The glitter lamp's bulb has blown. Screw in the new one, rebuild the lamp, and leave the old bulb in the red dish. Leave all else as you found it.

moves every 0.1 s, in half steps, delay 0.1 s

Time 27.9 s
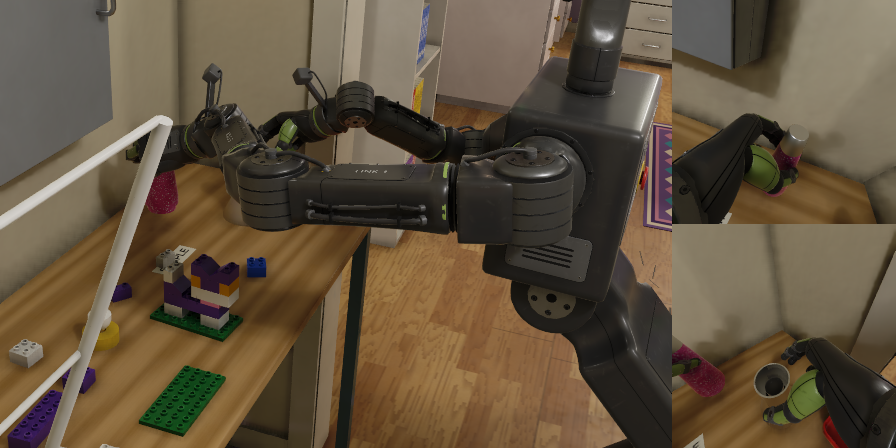C527 R476660621436575481471500596078t515500625i524593625m506594625r490540566l479539560e579656633 L434653606484561578598498522034t515477624i524430625m506426625r490458556l478458551e492617502

R489514495 L495528496e505512507
R495506496 L502518496e503506508
R499500497 L502508496
R501500498 L502504496
hold
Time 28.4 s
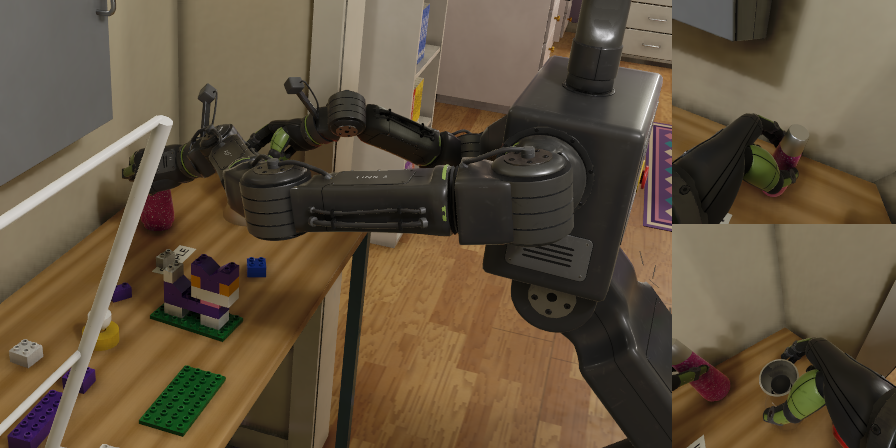C527 R474663621436575481471500596078t515500625i524593625m506594625r490540566l479539560e579656632 L433659606484561578598498522034t515477624i524430625m506426625r490458556l478458551e492620503

R501498498
L504496497
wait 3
Rt500504500i500494500m500495500 L501498498t502482496i499509498m500508498
R503496499 Lt499500500i500501500m500501500
R501496498i500494500m500495500 Lt500502500i500498500m500498500
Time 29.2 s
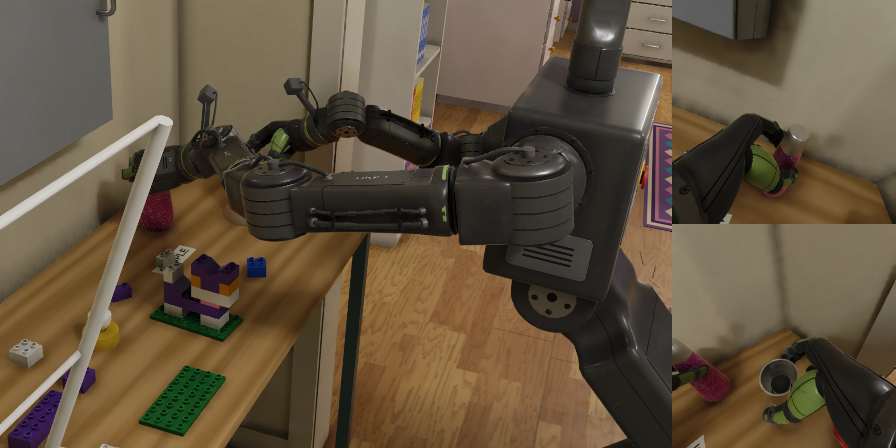C527 R474663621436575481471500596072t515503625i524589625m506590625r490540566l479539560e579656632 L433659606484561578598498522036t515479625i524429625m506426625r490458556l478458551e492620503

Rt500504500i500494500m500495500 Lt500503500i500496500m500496500
R500498496t500504500i500494500m500495500 Lt501510500i500489500m500489500r500501502l500501501
Ri500494500m500495500 Lt500524499i500478500m500478500r501503503l501503503
Rt500504500i500495500m500495500 Lt500523499i500479500r500501506l500501504
R501498498t500504500i500495500m500495500 L502496496t500514500m500489500r500501504l501501503
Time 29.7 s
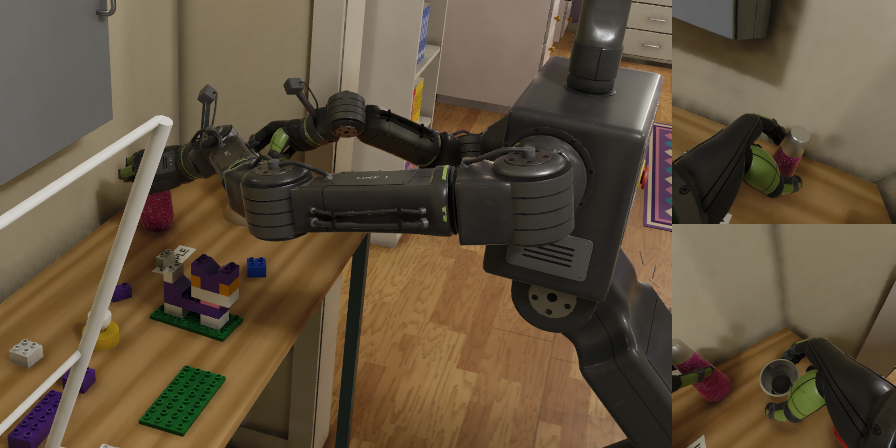C527 R474663621436575481471500596060t515507625i524581625m506583625r490540566l479539560e578656632 L433659606484561578598498522077t515499624i524409626m506406626r490460559l478461553e492620503

Rt500504500i500495500m500495500 L503494495t500504500r500500503l501500506
Rt500504500i500495500m500495500 L504492491r500500502
Rt500499500i500501500m500495500 L507486481t500499500r500500502
Rt500503500i500499500m500499500 L510478469r500500502
Rt500512499i499495500m500496499r500500498l500500498 L525474459r500500502
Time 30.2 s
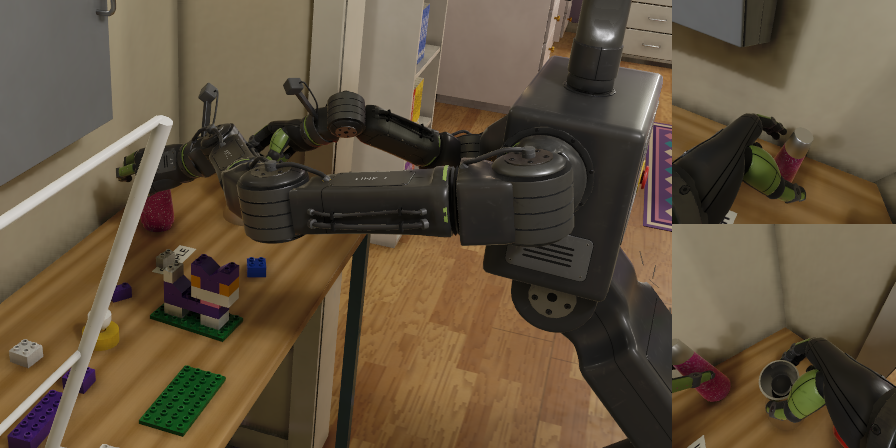C527 R474663621436575481471500596055t515509625i524579625m506578626r490540566l479539560e578656632 L434657602483561578597498522084t515503624i524404626m506403625r490460564l479461559e491619498

R502496496t501520498i499491499m500493498r500500497 L540480455504500502500r500500502e489494441
R501492498t501521497i499490498m500490497l501500497 L558494459506502501500r500500502
R501486498t502522497i499488498m500488497r500500497l501501497 L575510470508504502500
R503478499r500500497 L589522486510504503500
R503470499l501501498e488486505 L595532502509504504500
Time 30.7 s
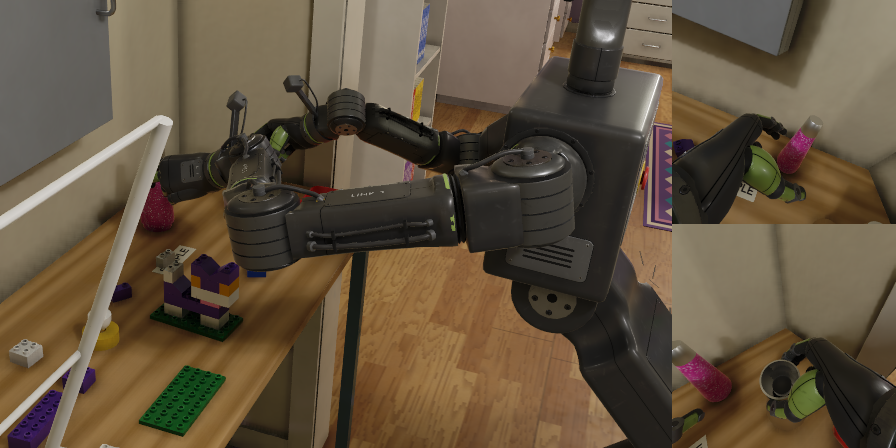C527 R474661621436575481471500596051t515512624i524577625m506578625r490540562l479540556e578656632 L451657593484556581598499521084t515503624i524404626m506403625r490460566l479461559e490624484

R501458498r500500497l500500498e483482507 L595534520509506504500e520562505
R501452498e481480506 L592534531510506503500e531578519
R503452499t501522497r500501497l500500498 L578530536510504503500e535576528
R503456499 L564524538508504502500e529554532
R503468499 L543516530505502503500e525542526
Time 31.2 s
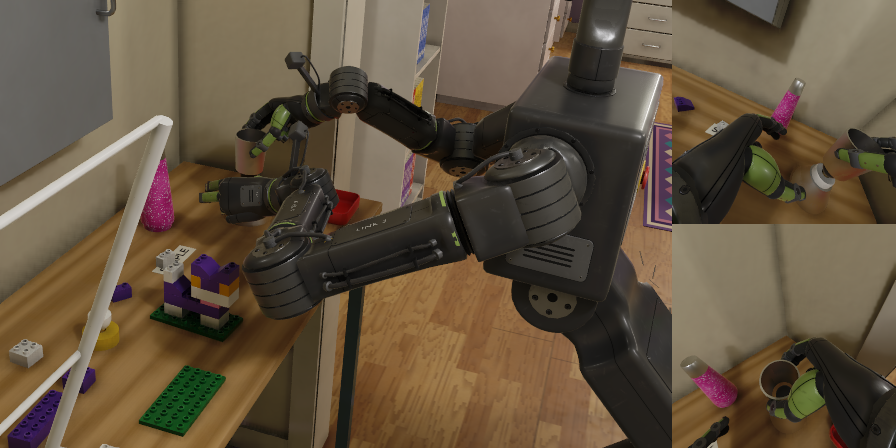C527 R474649621436575481471500596051t515511625i524577625m506578625r490541558l479540553e573651634 L473665601486549586599500517084t515503624i524404626m506403625r490460566l479461559e497641488

R501480498r500501498l500501498 L526508519504502502500e524538519
R501488498 L514504509
hold
R501496498r499501499l500501499
R501496498
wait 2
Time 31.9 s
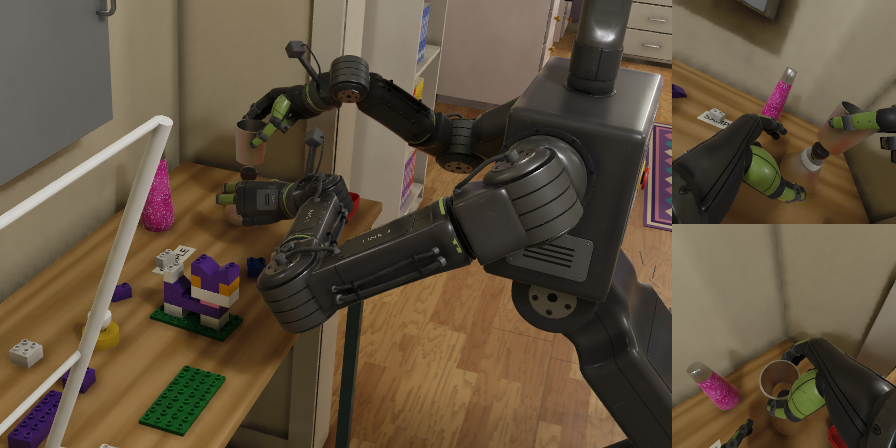C527 R474647621436575481471500596051t515511625i524577625m506578625r490542556l478542551e572650634 L477667604486547587599500516084t515503624i524404626m506403625r490460566l479461559e501646491

R493494505
R485492517498502499500 L500498500
R471496532 L499504506
R460504545498502499500 L498510517
R451518554498504499500 L496518531
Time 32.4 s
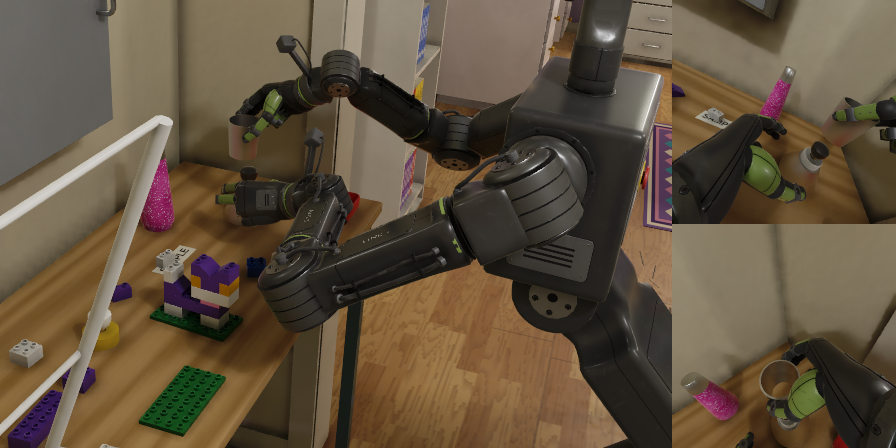C527 R467647628437575481472501596051t515511625i524577625m506578625r490542556l478542550e569647634 L476668606486547587599500516084t515503624i524404626m506403625r490460566l479461559e501646492

R449536560499504497500 L492522543
R452554557499504497500 L491524547
R458566549498504499500e488498492 L491524547e516502550
R465572539498502499500 L495520538e514498545
R474568530 L498514528e513498533
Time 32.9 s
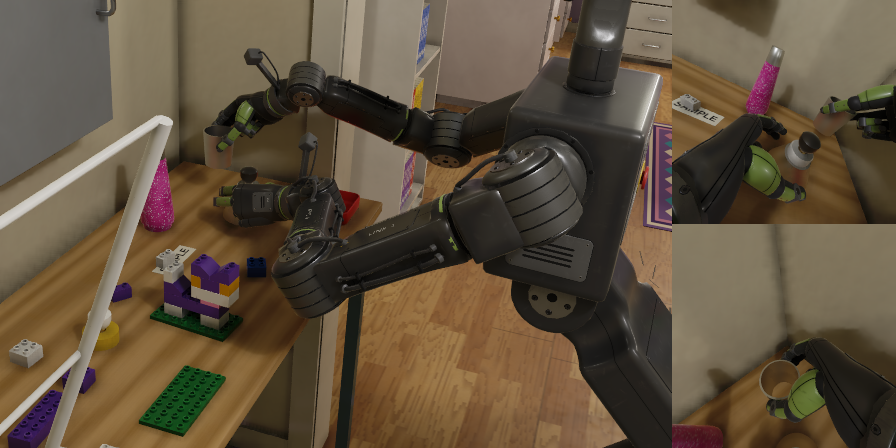C527 R455663642438576481475504597051t515511625i524577625m506578625r490542556l478542550e565646632 L474675618486547587599500516084t515503624i524404626m506403625r490460566l479461559e505648504

R485558517500502500500 L499506515
R492548507 L499502506
R497534501 L499500502
R501520498
R501510498 L501498498
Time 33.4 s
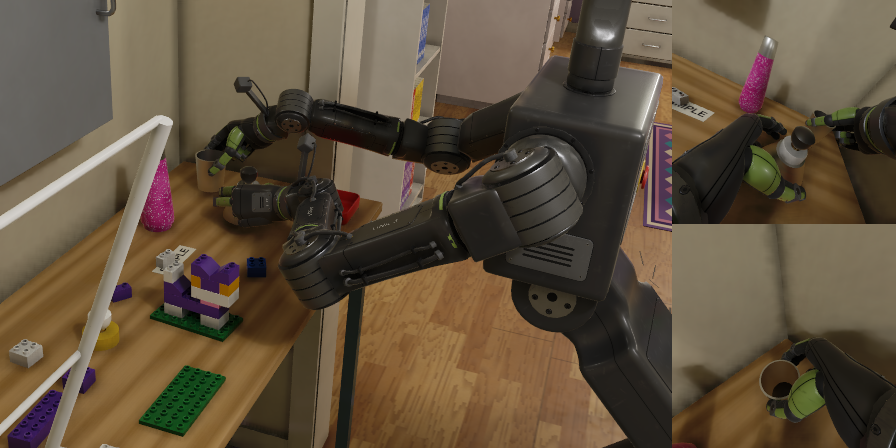C527 R452675645438576481476504597051t515511625i524577625m506578625r490542556l478542550e565649629 L473677621486547587599500516084t515503624i524404626m506403625r490460566l479461559e507648508

R501504498
L501498498
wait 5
Rt500511499i500494499m500494499 Lt500495500i500505500m500505500
Rt499500500i500499500m500499500 L502496496
Rt500498500i500502500m500502500
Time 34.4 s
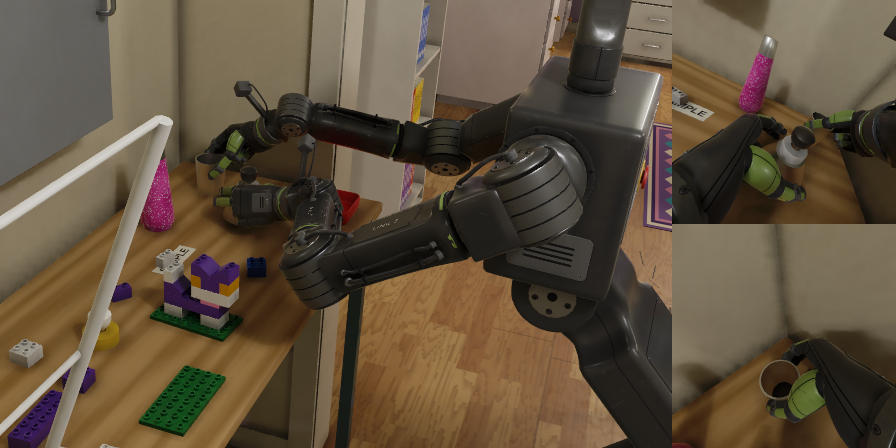C527 R452676645438576481476504597051t515511624i524577625m506578625r490542556l478542550e565649628 L473677621486547587599500516079t515500625i524407626m506406625r490460566l479461559e507648508

Rt500496500i500505500m500504500 L501496498t500496500i500504500m500505500
Rt501491500i500513500m500513500r500499502l500499501 Lt500496500i500505500m500505500
Rt500488500i500516500m500515500r500498506l501498505 Lt500496500m500505500
R504496497t500493500i500511500m500511500r500499505l500499504 Lt500496500i500505500m500499500
R505494498t500498500r500499503l501498504 Lt500496500i500505500
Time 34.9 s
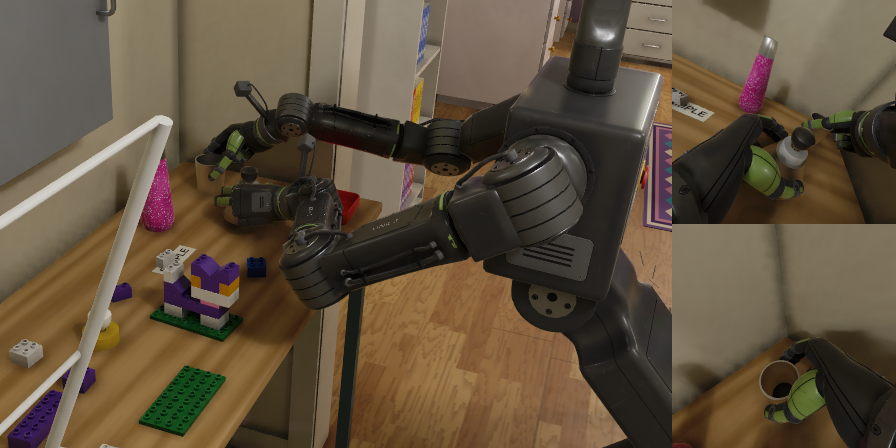C527 R452676645438576481476504597077t515500625i524592625m506591626r490541559l478540553e565649629 L473677621486547587599500516067t515494625i524413625m506411626r490460566l479461559e507648508

R509490500r500500502l500499504 Lt500496500i500505500
R512486499r500500502l501499504 Lt500496500i500505500
R518480500t500501500r500500502 Lt500496500i500505500
R522472500501500498500r500500502 Lt500494500i499503500m500503500
R533462492503500495500r500500502l500500501 L502498496t501480498i499509499m500510499r500500498l500500498
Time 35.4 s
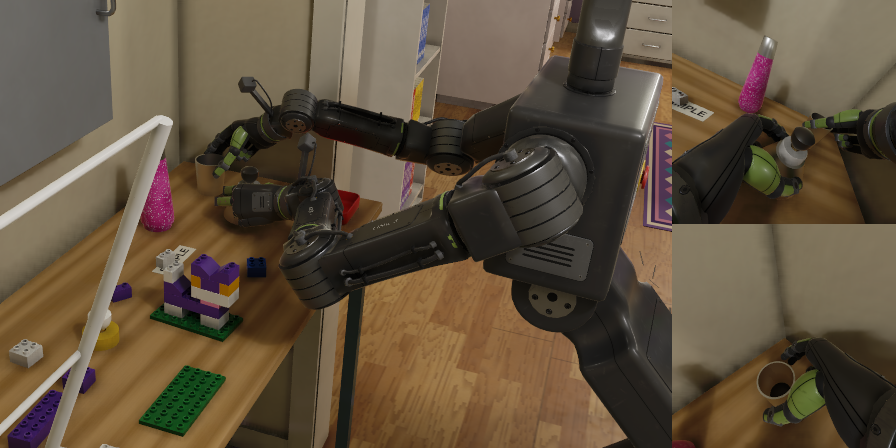C527 R455672645438576481476504597079t515500625i524593625m506593626r490541563l479539558e568649631 L473676621486547587599500516062t515491625i524419626m506409626r490460566l479461559e507648508

R539458479502500492500r500500502 L505498494t502467494i498516498m500516498r500500497
R543458466503502488500r500500502 L511498486t502465492i498518497m500517497l501500497
R543460452505502485500e498492508 L518498477t502464491i498521496m499520496r500500497
R546464442505502480500e491488505 L528498465i498522496r500500497l501499498
R547468436506502478500 L537498456l500500498
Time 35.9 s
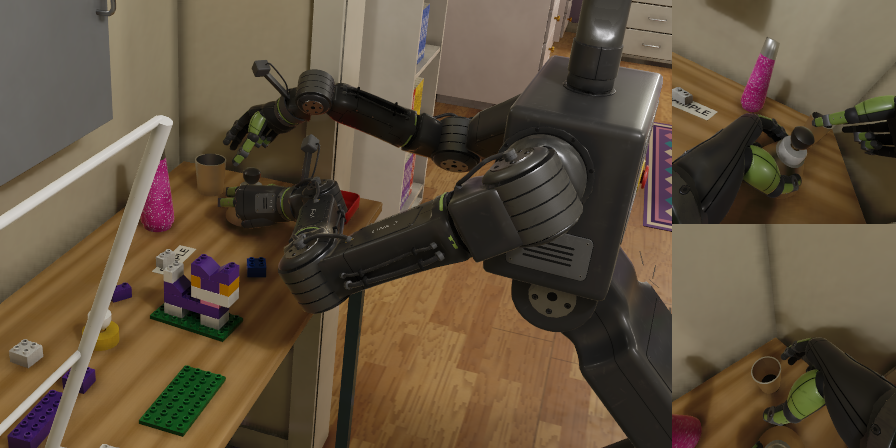C527 R466662638446583485478503597078t515500625i524593625m506593626r490540566l478539559e570648634 L476676619486547587599500516057t516487625i524419625m506412625r490460562l479461556e506649504

R546470429506502478500 L542500450r500500497l500500498e496512458
R547474427507504477500 L543500448e498512459
R548478425505504476500 L544498450t501465491r500499497l500500498e500514458
R545480426505502476500e465486481 L544500450e511526459
R534482434503500479500e469452509 L538500458e520532463
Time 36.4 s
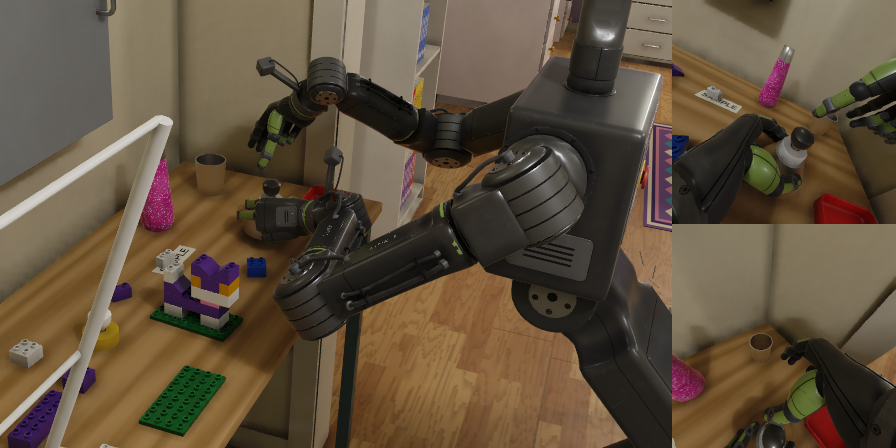C527 R480656620463593491482503598078t515500625i524593625m506593626r490540566l478539559e563645630 L487676606486547587599500516056t516487625i524419625m506412625r490460559l479460553e507654492

R529486445503500484500e474404543 L530498466r500499498l500499498
R530492457503502486500e477384547 L526498470
R534494452502504483500e471380528 L529500468
R542494436502504477500e462376506 L536500458r499499499l500499499
R548494430503504475500e457386483 L541498453
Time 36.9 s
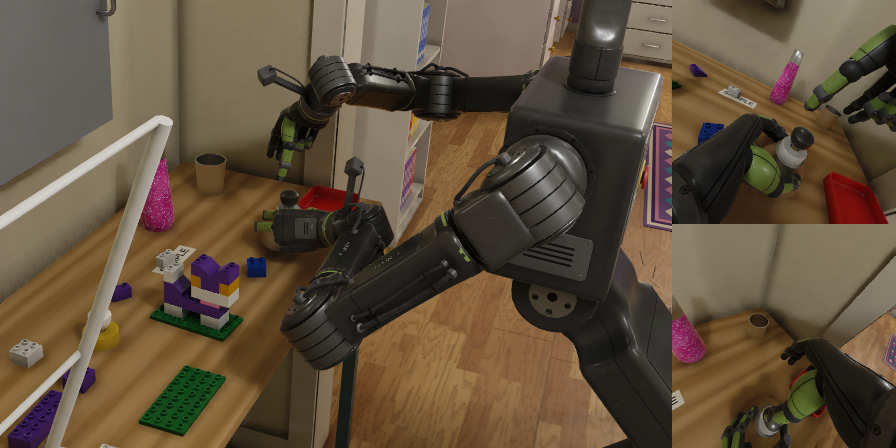C527 R489654606478597495484501599078t515500625i524593625m506593626r490540566l478539559e555617637 L495676597486547587599500516057t516487625i524419625m506412625r491459556l478459551e510658484

R545494431504504478500e458402468 L537498456
R540496437503504479500e463426462 L529498468e503504484
R534498448503502481500e469448463 L519498478e506508483
R528500460503502486500e477464469 L511498487e508506488
R521500470501502489500e483476476 L505498494e504502493
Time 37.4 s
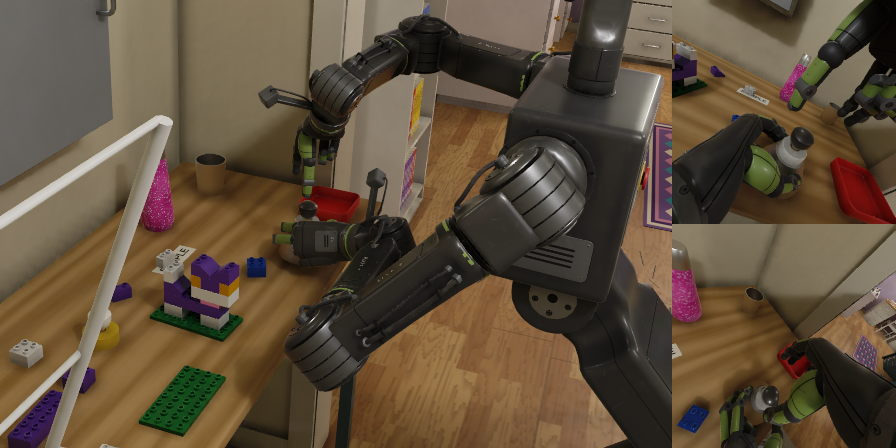C527 R500654590496600499487500599078t515500625i524593625m506593626r490540566l478539559e546599629 L502676588486547587599500516056t516487625i524419625m506412625r490458556l478458551e511660478

R513498482501500494500e490486484 L504498495e501500498
R506498492
hold
hold
hold
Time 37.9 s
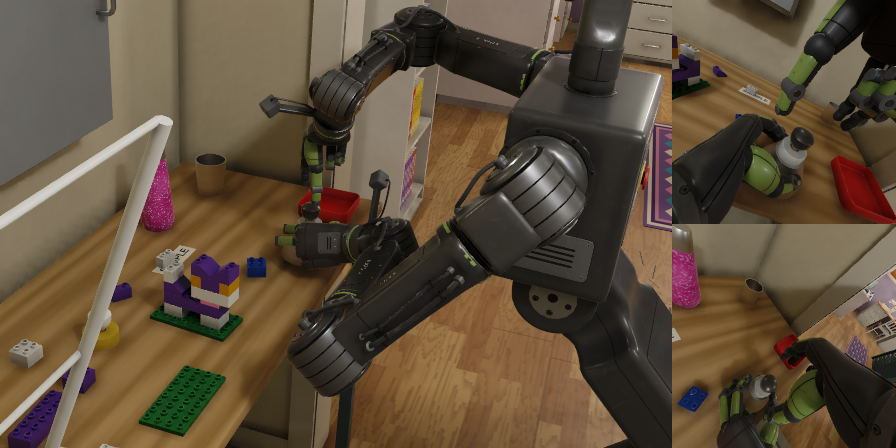C527 R503654587499600500487500599078t515500625i524593625m506593626r490540566l478539559e545597627 L503676587486547587599500516056t516487625i524420625m506412625r490458556l478458551e512660478

hold
L501500503
R502500501
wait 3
R500504500t500511500i500488500m500488500
R499512502e499494497
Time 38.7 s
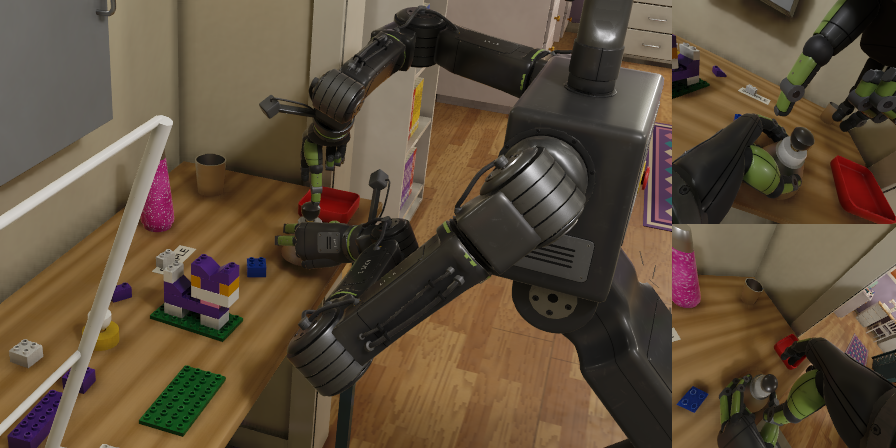C527 R503654587499600500487500599078t515501625i524593625m506593626r490540566l478539559e545597627 L503676588486547587599500516056t516488625i524420625m506412625r490458556l478458551e512660478

R501524503t500510500i500488500m500488500e498486495
R501528503t500507500e498484495
R500530500498500499500t500503500i500497500m500496500e498484495 Lt500464490m500518497r500499500
R500528500t500502500i500498500e497482492
R502518501e497484492
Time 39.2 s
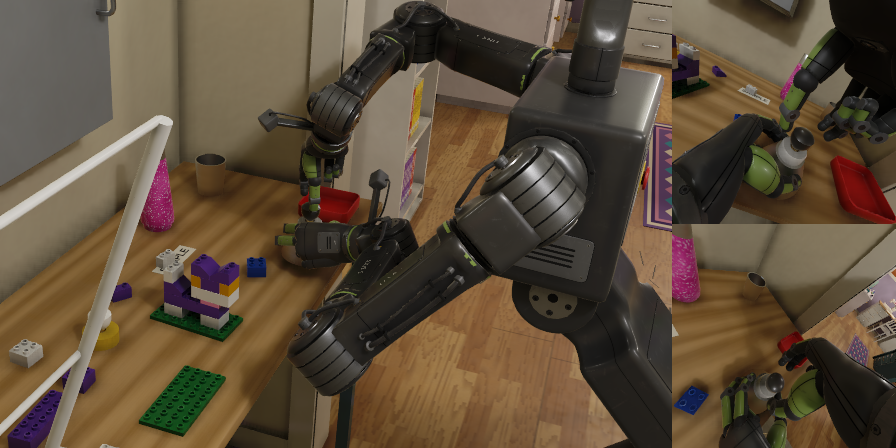C527 R502662588500600500487500599051t515513625i524579625m506579626r490540566l478539559e544593625 L503676588486547587599500516056t516488624i524420625m506412625r490458556l478458551e512660478

R503508499t500510499i499494500m500494499r500500498l501500499e495492491
R501504498t500503500i500498500m500498500r500499500l501500500e496498494
Rt499500500i500501500m500501500r500500501 L502500501
R502500501t500496500l500500501
hold
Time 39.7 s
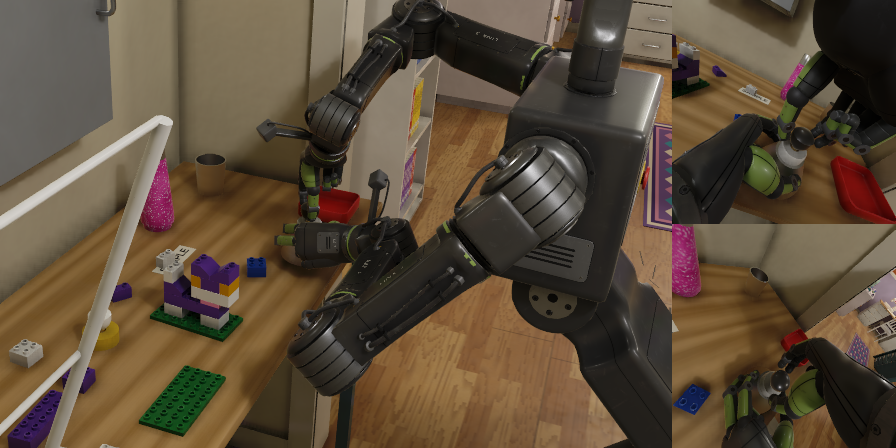C527 R502664588500600500487500599045t515517625i524577625m506577625r490540566l479539559e544592624 L502676588486547587599500516056t515487624i524420625m506412625r490457556l478458551e512660478

hold
hold
R502498501t500506500i500495500m500495500
hold
R502498501i500495500m500495500
R502498501t500504500i500495500m500495500
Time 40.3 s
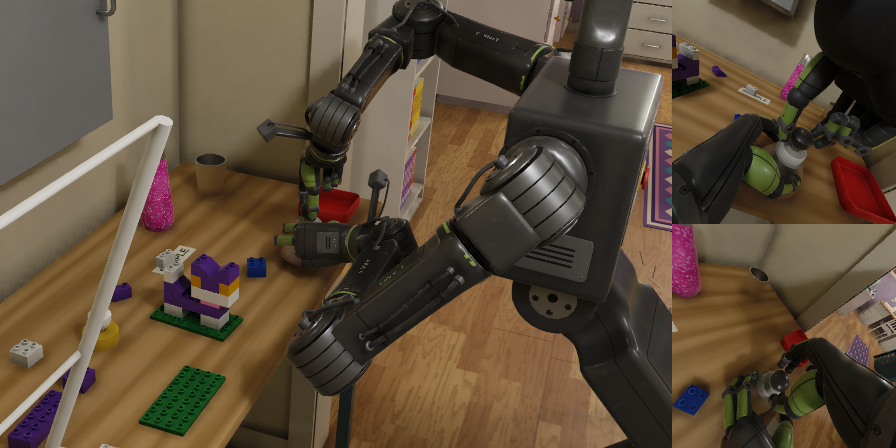C527 R502664588500600500487500599038t515521624i524573625m506573625r490540566l479539560e544592625 L502676588486547587599500516056t515487624i524420625m506412625r490457556l478458551e512660478

Rt500504500i500495500m500495500
Rt500504500i500495500m500495500
Rt500504500i500495500m500495500
Rt500504500i500495500m500494500
Rt500501500i500499500m500499500
Rt501512497i499494498m500494497r500500498l500500499
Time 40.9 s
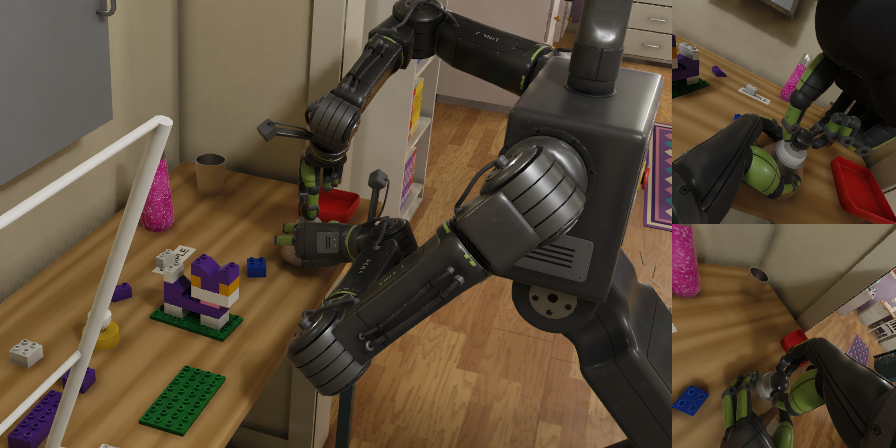C527 R502664588500600500487500599028t515524625i524568626m506568626r490540566l479539560e544592625 L502676588486547587599500516056t515487624i524420625m506412625r490457556l478458551e512660478

Rt502523493i498489497m500489495r500500497l501500497
Rt503531488i498484495m500485493
R503498499500492500500t502529489r500500497
R502498501500482500500t502530489i498484495m499484494r500500497l501500497
R500496500502470501500
R500496500502462501500r500500497
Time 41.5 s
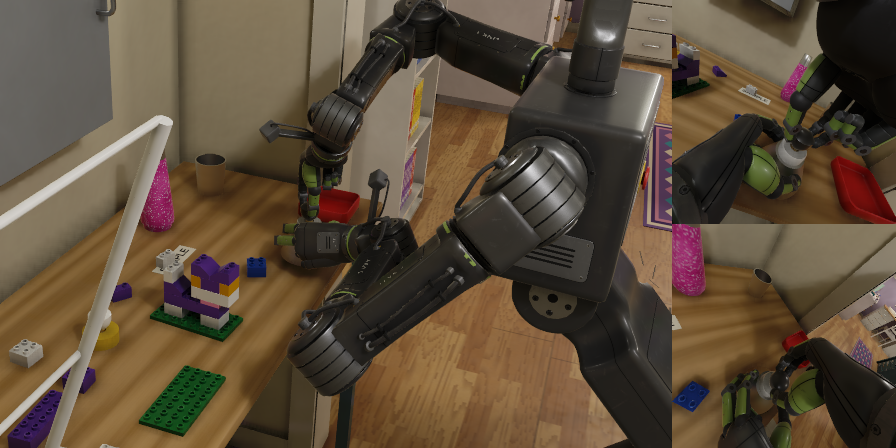C527 R502664588500600500478500598024t517527624i524567625m506566625r490540562l479539556e545591626 L502676588486547587599500516056t515487624i524420625m506412625r490457556l478458551e512660478

R500498500499458502500r500500497l500500498
R500498500499458502500e519484520
R499496497499458502500t497530488m501487494r500501497l500501498
R499496497500458500500
R499496497502464501500
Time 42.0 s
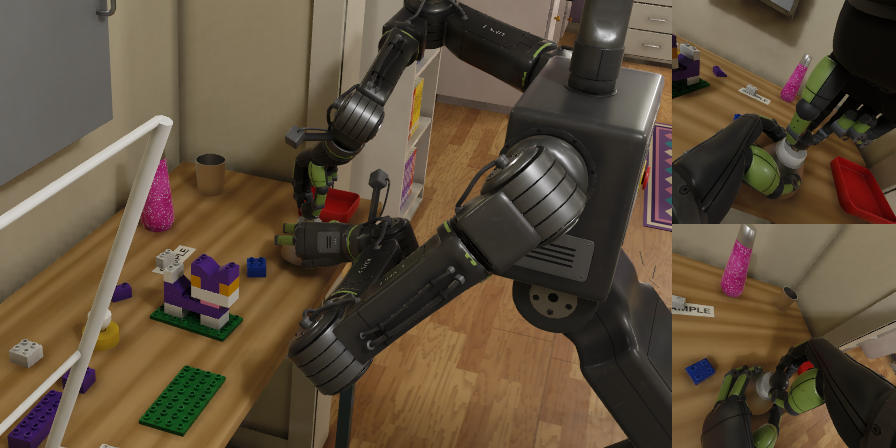C527 R502664589500600500444500583024t518527624i524567625m506566625r490540558l479540553e550588632 L502676588485547587599500516056t515487624i524420625m506412625r490457556l478458551e512660478

R501496498501474503500t499530489m499485494r500501499l500501499
hold
hold
R502498501500500500500t504530489r499501499l500501499
hold
R502496501500488500500t504527491i497486496m500485494r499501499
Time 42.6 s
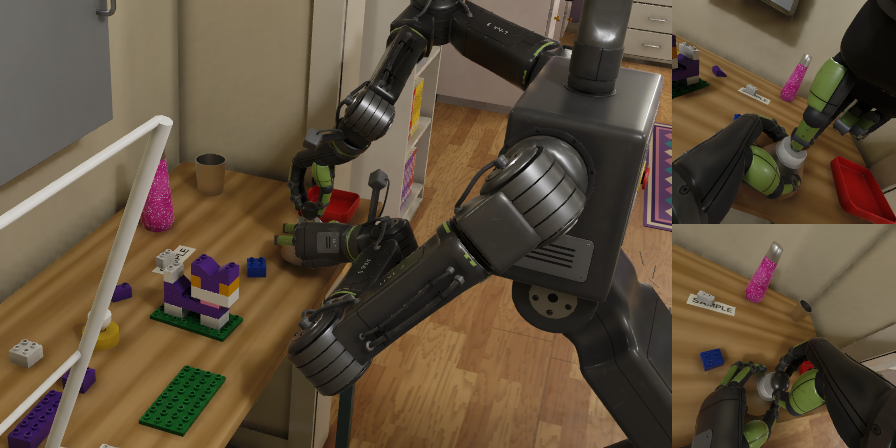C527 R502664588500600500431500573024t513527624i524566625m505567625r490542556l478541551e552588634 L502676588486547587599500516056t515487624i524420625m506412625r490457556l478458551e512660478

R502496501500468500500t504525492i498487496m500487495
R502496501499440502500t504523492i498488496e541492535
R502496501499414502500t504522493m500488496r500501500
R501494498501400503500i498489497m500489496e571490555
R501494498501396503500t503521494
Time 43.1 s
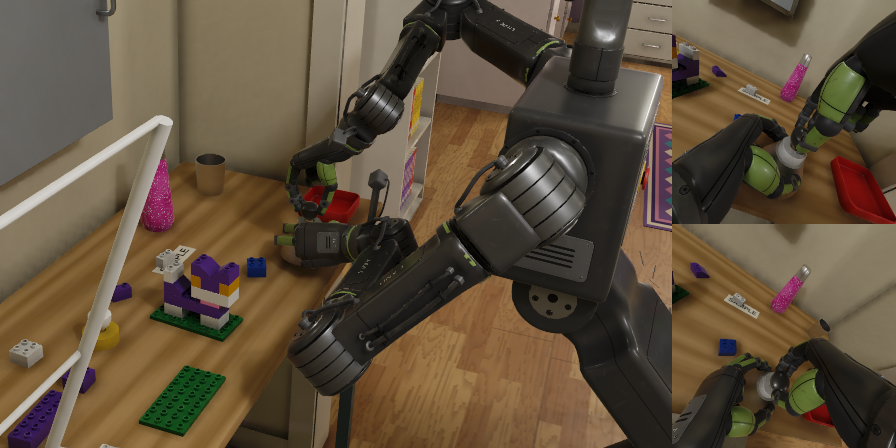C527 R502665588501600500404501530025t515527624i524566625m505566625r490543556l478542551e565587645 L502676588486547587599500516056t515487624i524420625m506412625r490457556l478458551e512660478

R501494498499406502500i498489497e552484530
R500494496498426504500e529472510
R500494496498442504500
R501494494499446502500e502460487
R500492496501450503500
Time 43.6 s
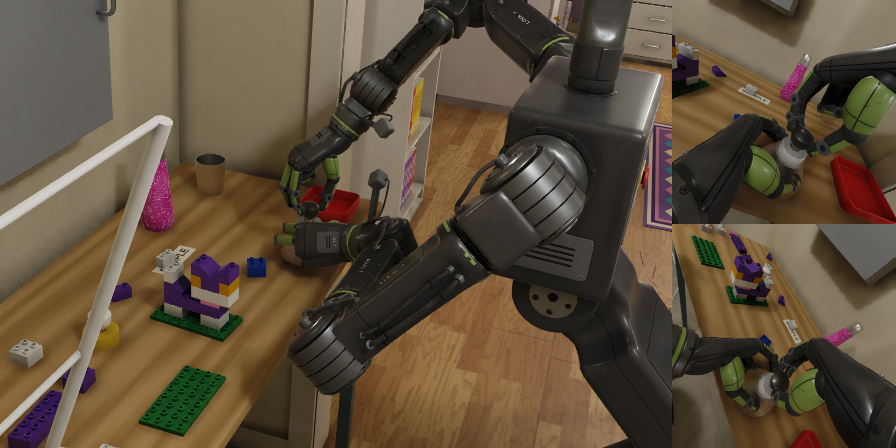C527 R502665589501600500409501458025t515526624i524566626m505566626r490543556l478542551e572579647 L502676588486547587599500516056t515487624i524420625m506412625r490457556l478458551e512660478

R497492496501454503500e504512506
R496494498501456503500
R500492500499456502500t502521494i498490497m501491496
R500492500499454502500
R500492500501444503500
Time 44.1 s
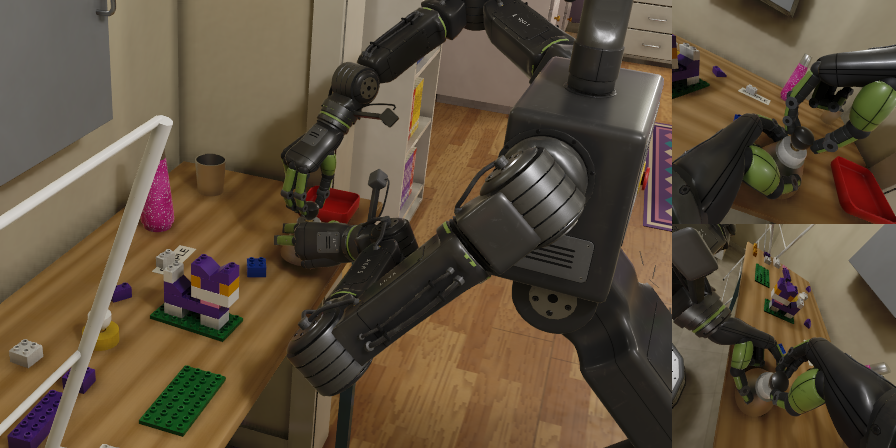C527 R502665589501600500435501424025t516526624i524566626m506566625r490543556l478542551e572589650 L502676588486547587599500516056t515487624i524420625m506412625r490457556l478458551e511660478

R501492498501428503500e478552496
R501494498499414502500e463548484 L503500499
R499494497499404502500t500521494
R501494498502396501500e433532454
R502496496502394501500
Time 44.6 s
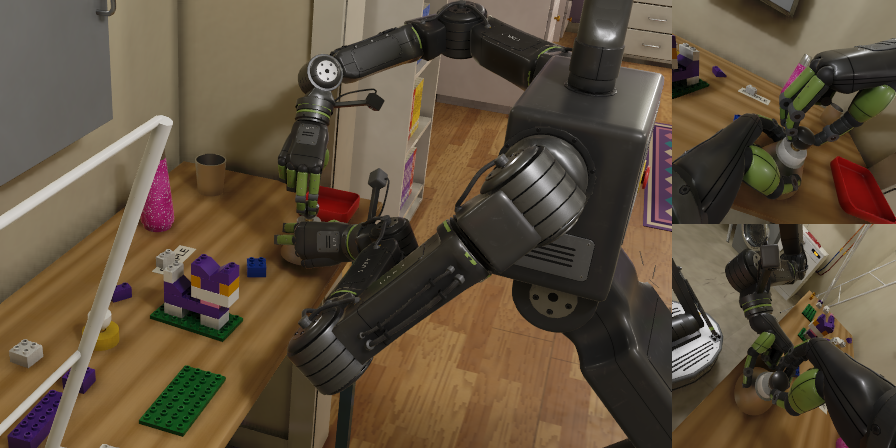C527 R502665589500600500504500400025t516526624i524566626m507566625r490543556l478542551e561601644 L502676588486547587599500516056t515487624i524420625m506412625r490457556l478458551e512660478

R502496496502394501500t500520494e425508430 Le502500501
R504496497502392501500
R503496499502392501500e438500425 Lt501464491
R503496499504392502500
R503496499504394502500e455492433
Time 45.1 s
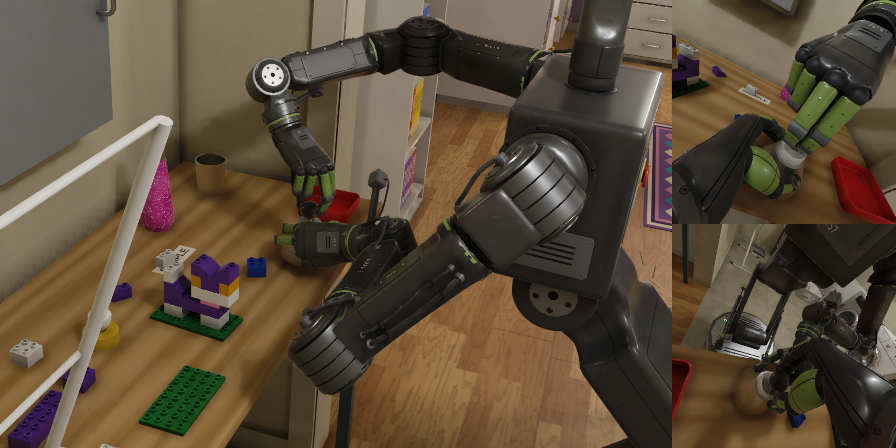C527 R502664588499600499586500448025t517527624i524567626m507567626r490543556l478542551e544602626 L502676588486547587599500516056t515487624i524420625m506412625r490457556l478458551e512660478

R503496499504394502500
R503496499504400502500e476484457
R503498499504418500500
R503498499504442500500
R502498501503470499500t499519494
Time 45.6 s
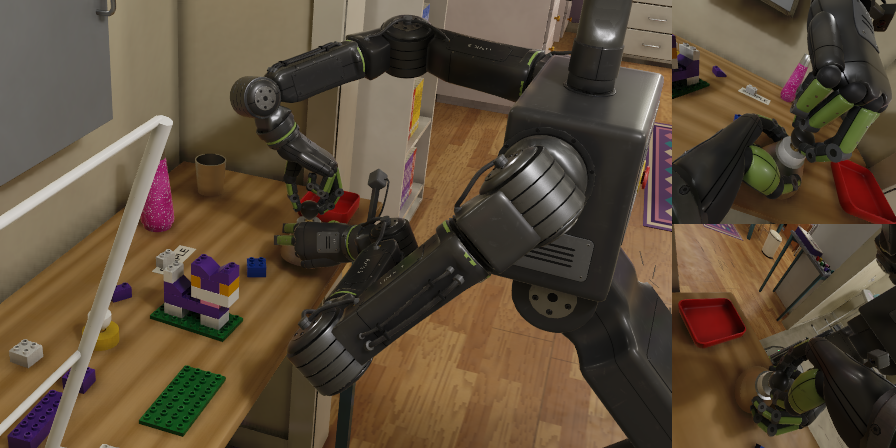C527 R502664588500600499595500531025t517527624i524567626m507567625r490543556l478542551e539599617 L502676588486547587599500516056t515487624i524420625m506412625r490457556l478458551e512660478

hold
hold
R503496499t499517495i499490497m499491497
Rt500508498i499495499m500496499
Rt500499500i500501500m500501500
R503496499502504501500t500497500i499503500m501503500
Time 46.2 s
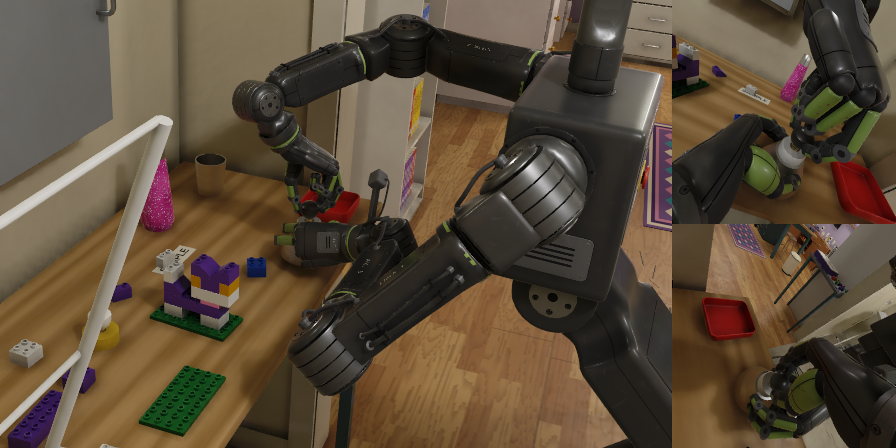C527 R502664588501600499592500538026t516526624i524567626m506567626r490543556l478542551e539599617 L502676588486547587599500516056t515487624i524420625m506412625r490457556l478458551e512660478

R502496501502524501500t500495500i500504500m500504500e503500504
R502496501500548500500t500493500i499507500m500507500r500499502l500499501
R502498501500576500500m500505500r500500504l501498505
R501498503501598498500t499497500i500503499r500499504l500499504e518514536 Le501500498
R501498503499608497500r500497505l500499503
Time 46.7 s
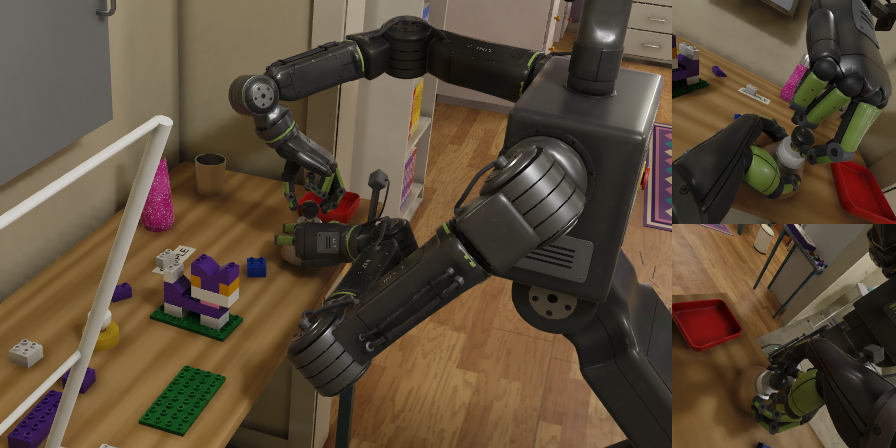C527 R502664588500600500600500495041t516519624i523575626m507575626r490543559l478540553e541601621 L502676588486547587599500516056t515487624i524420625m506412625r490457556l478458551e512660478

R501496503498610499500r500497504l501498503e541506562
R504496502498610499500r500499504l501498503
R504496502498610499500r500501503e562498575
R502498501498610499500r500500502l500500502
R502496501498610499500r500500502
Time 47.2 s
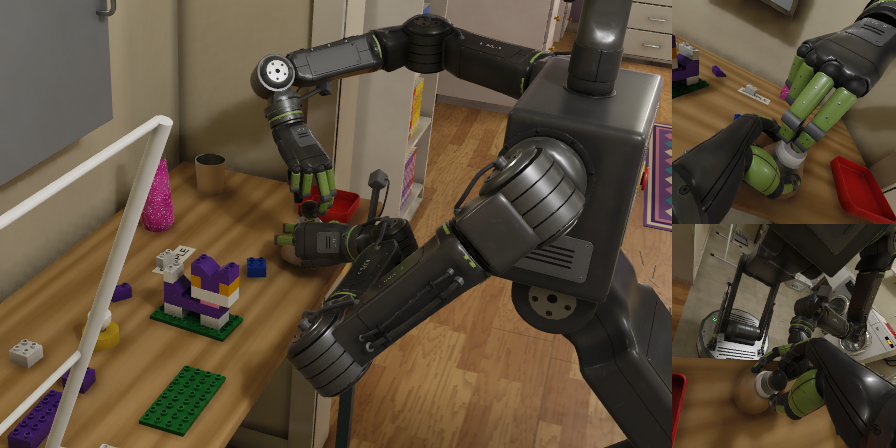C527 R502664588500600500547500412041t515519624i524575625m507575626r490540565l479538558e556601640 L503676588486547587599500516056t515487624i524420625m506412625r490457556l478458551e512661478

R503494499498610499500e576476559
R503498499498608499500l501501501
R504498497499592502500
R504498497499576502500e535452515
R502498496498568499500e517428497
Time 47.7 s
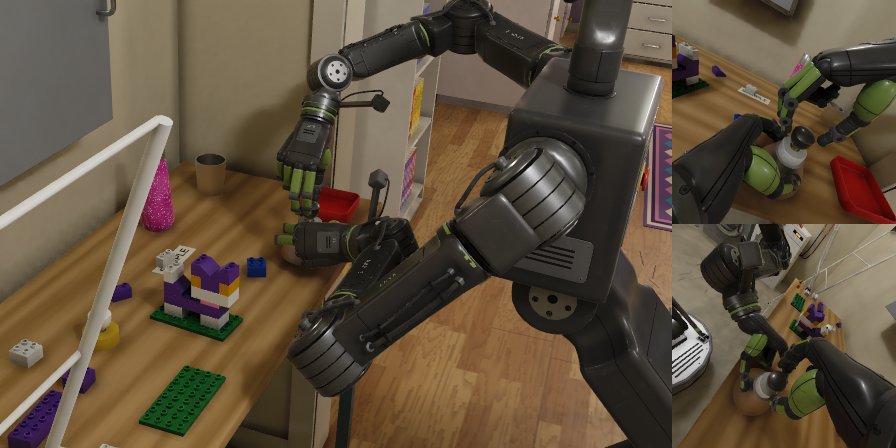C527 R502664589500600500455500411041t515519624i524575625m507575626r490540566l479539559e572592650 L503676588486547587599500516056t515487624i524420625m506412625r490457556l478458551e512660478

R501498494498560499500
R503500495498550499500
R504498497498544499500e494446477
R504498497499542497500e496476489
R504498497499542497500e502512505
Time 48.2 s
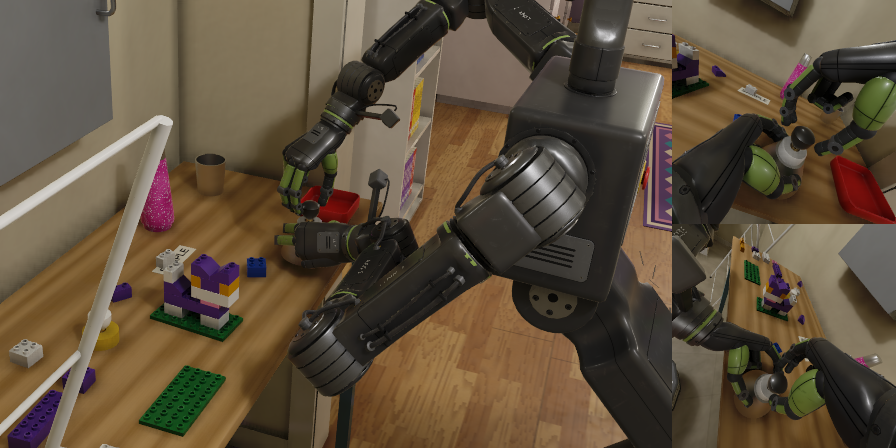C527 R502664589500600500418500443041t515519624i524575625m507575626r490540566l479539559e572576646 L503676588486547587599500516056t515487624i524420625m506412625r490457556l478458551e512660478

R503500499501552498500e504550520
R502500501501570498500e499576524
R499498502500584500500
R499498502500598500500
R499500497501606498500
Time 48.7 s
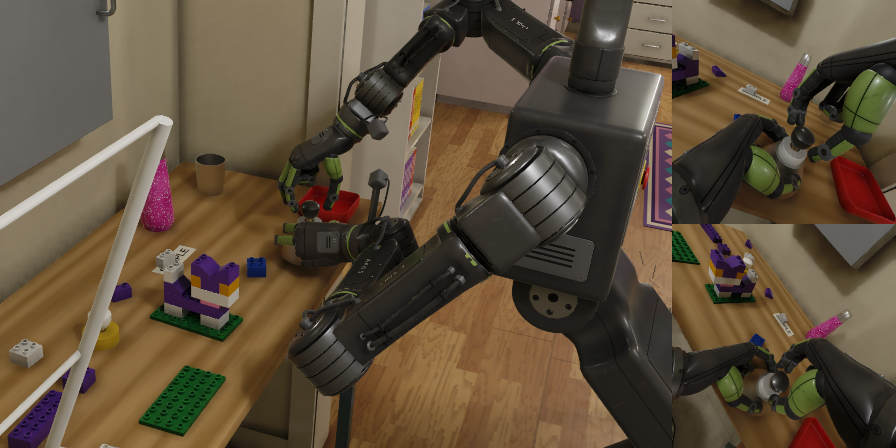C527 R502664589500600500400500502041t515519624i524575625m507575626r490540566l479539559e567589647 L503676588486547587599500516056t515487624i524420625m506412625r490457556l478458551e512660478

R500500496501610498500e417508437
R501500498501612498500
R503500499501612498500e426516428
R504502497500606496500e438516432
R504500497500588496500e455498442
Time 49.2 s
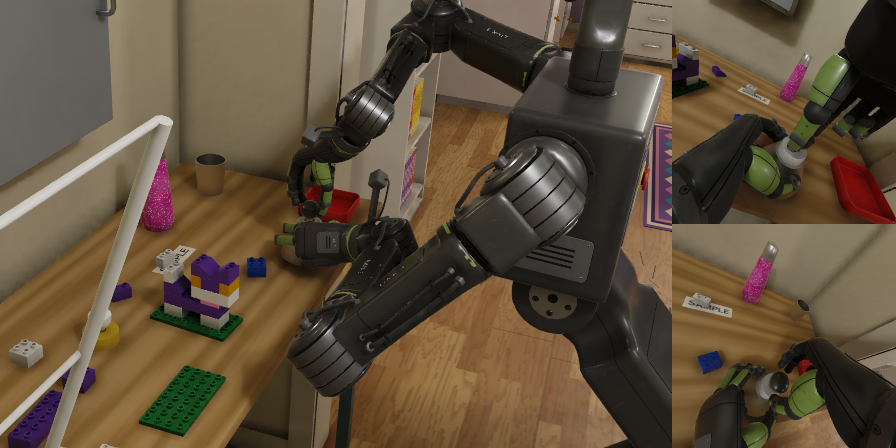C527 R502664588499600499450500587041t515519624i524575625m507575626r490540566l479539559e548593630 L502676588486547587599500516056t515487624i524420625m506412625r490457556l478458551e512660478

R504498497501564498500e468482451
R501496498501534498500
hold
hold
R502498501t500505500i500496500m500494499
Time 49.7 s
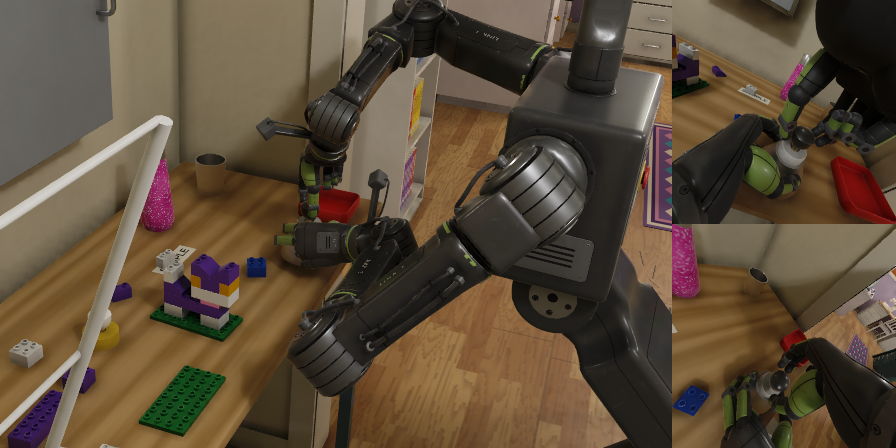C527 R502664588500600500487500599041t515519624i524575625m507575626r490540566l479539559e544591624 L502676588486547587599500516056t515487624i524420625m506412625r490457556l478458551e512660478

hold
Rt500505500
Rt500504500i500497500m500495500
R502500501t500504500i500497500
Rt500504500i500497500m500499500
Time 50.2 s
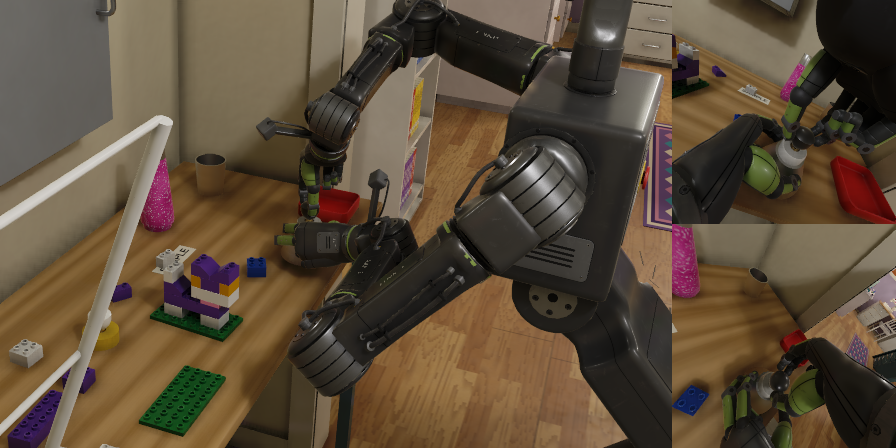C527 R502664588500600500487500599030t515524624i524570625m507568625r490540566l479539559e544591624 L502676588486547587599500516056t515487624i524420625m506412625r490457556l478458551e512660478

Rt500499500i500497501m499501500
Ri500497501
Rt500505499i499500500m500498500
R500498500500496500500t501513497i499497498m500494498r500500497l500500498e501492498
R503498499499478502500i499497498e509484509
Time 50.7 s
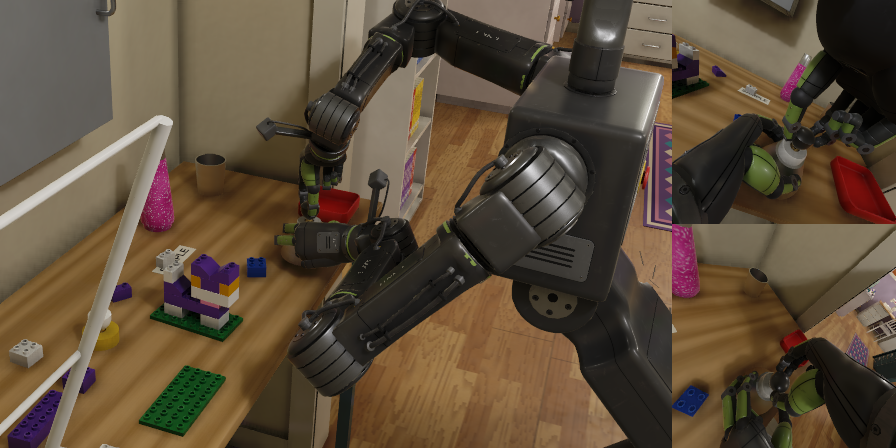C527 R502664588500600500486500599027t515526624i523568625m506568625r490540566l479539559e544591624 L502676588486547587599500516056t515487624i524420625m506412625r490457556l478458551e512660478

R503496499501454503500t501510498i500496499r500500497l501500497
R502496501501424503500t501511497i500495499m500494498r500500497l501501497
R501496503501402503500t500513497i500494499r500500497e552480561
R501496503501392503500t500515497i499494499m500493498r500500497l500500498 Lt502464491m499518498
R500496500501390503500t500517496m500493498r500500497l500500498e573488569
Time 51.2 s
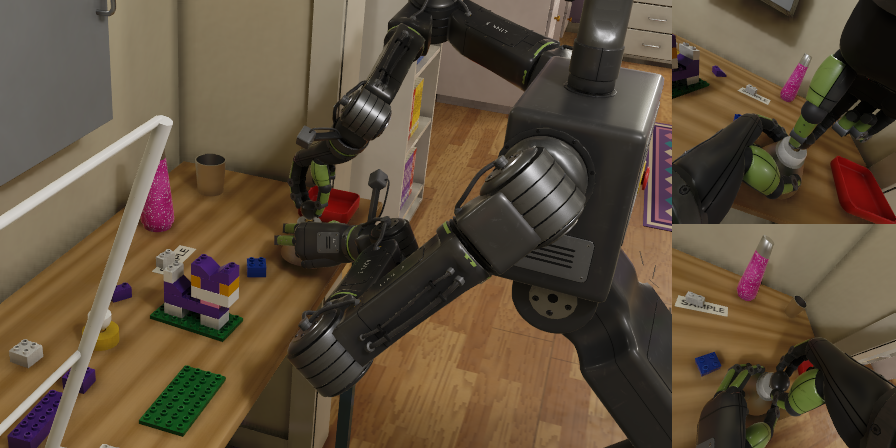C527 R502664588500600500423500564026t516526624i524567625m506567625r490540561l479540555e555586636 L503676588486547587599500516056t515487624i524420625m506412625r490457556l478458551e512660478

R500494500499390502500t500519494i499493498m500492497l500500498
R500494500499392502500t501520494m500491497r500501497l500501498e576494555
R498494499500402504500t501519494l500501498
R497494496498416504500r500501498e539474517
R497494496499426502500e516454494
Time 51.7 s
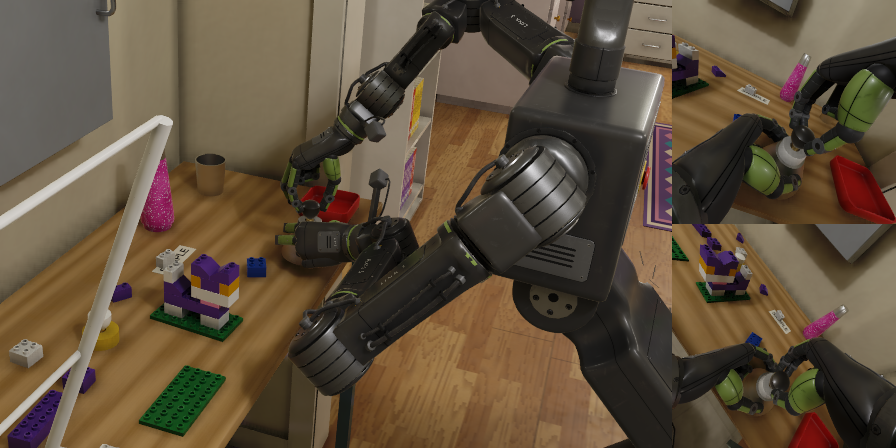C527 R503664589501600500403501476025t515527624i524567625m506567625r490541557l478541552e571583648 L503676588486547587599500516056t516487624i524420625m506412626r490457556l478458551e512660478

R498494495499440502500r500501499l500501499
R497492496498452504500
R496494498501458503500e502510505
R496494498501458503500r499501499
R498494499499454502500
